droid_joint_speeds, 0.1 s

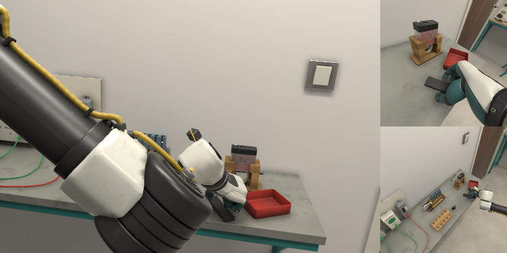R joints -17 51 90 10 -45 103, 402 -578 18, 42 14 -90, 32 -95 0, 31, tips 15 15 124, 15 78 125, 6 44 74, -10 40 66, -21 39 60. Torso joints 432. Base. Camera -321 -466 441, 96 -3 -29, -1 -100 7

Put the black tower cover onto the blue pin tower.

[-0.05, 0.00, -0.02, -0.03, 0.06, 0.05, 0.68, 0.000, 0.000, 0.000, 0.000, 0.000, 0.000, 0.000, 0.000, 0.000, 0.000, 0.000, 0.000, 0.000, 0.000, 0.000, 0.000, 0.000, 0.000, 0.00]
